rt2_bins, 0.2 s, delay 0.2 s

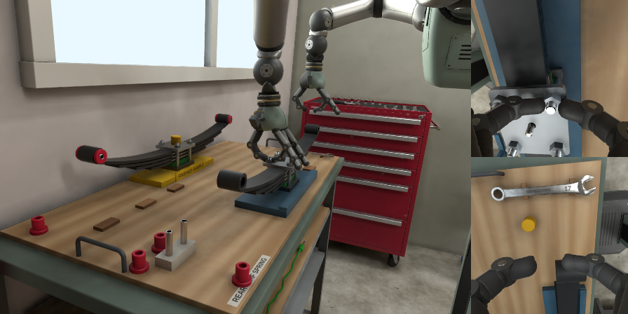R 456 -300 188, 0 -1 -100, -100 0 0, 23, tips 0 -21 128, 23 98 133, 0 20 131, -23 102 129. L 454 127 99, -11 3 -99, 98 -18 -12, 11, tips 0 18 129, 23 -90 139, 0 -12 131, -23 -90 139. Base. Camera 183 967 343, 39 -88 -26, -91 -42 5

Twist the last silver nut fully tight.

0 128 128 128 128 128 128 208 128 128 128 128 128 128 128 128 128 128 128 128 128 128 129 127 127 108 255 128 128 128 128 131 129 128 128 128 128 130 130 128 128 128
